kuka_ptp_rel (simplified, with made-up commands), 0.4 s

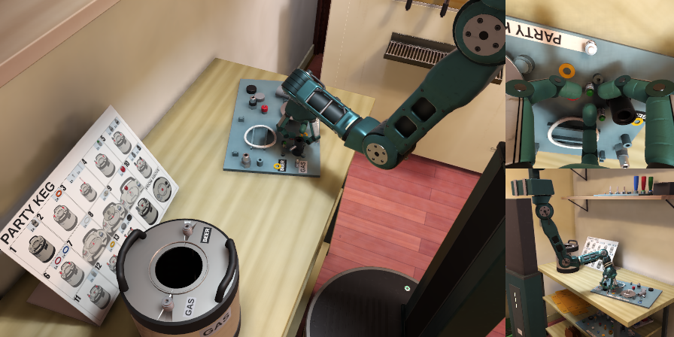R joints 34 12 88 -36 -84 -115, 373 -277 834, 0 0 -100, 19 98 0, 23, tips 0 -20 136, 17 10 136, -17 10 136. Torso joints 743. Base. Camera 321 665 1705, 14 -67 -73, -98 -20 0

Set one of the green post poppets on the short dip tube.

PTP_REL {A1 0.05, A2 -0.06, A3 -2.35, A4 -0.18, A5 1.97, A6 1.41}
GRIP(23.5)
